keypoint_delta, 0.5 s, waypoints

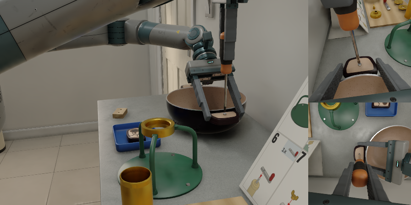R 171 141 762, 0 100 -1, -6 1 100, 29. L 169 298 767, 15 64 -75, -98 0 -20, 81. Base. Camera 383, -1 32 95, 100 4 0

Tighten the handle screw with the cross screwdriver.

R500507500503501529496501469 L500500500506500501494500499 B500500500
